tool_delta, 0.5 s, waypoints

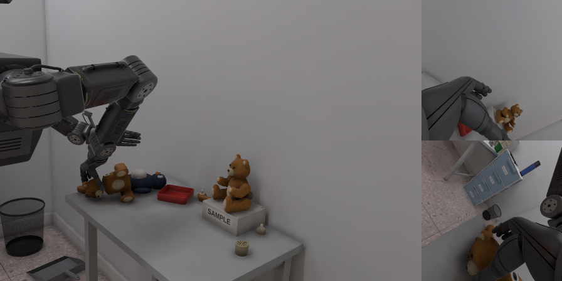R -375 502 1245, 16 96 21, -80 0 60, 81, tips 13 -11 103, 18 89 104, 3 90 105, -11 91 102, -22 84 88. L -281 347 1342, 68 -12 -73, -73 -15 -66, 81, tips 13 11 103, 17 -88 105, 3 -90 105, -11 -90 102, -23 -88 85. Base. Camera 562, 2 25 97, 100 -6 0

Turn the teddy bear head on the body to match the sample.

R479499449507497509500t499503502i500498501m500496500r500497500l499503499 Lt500500500i500499499m500500500 B500500500
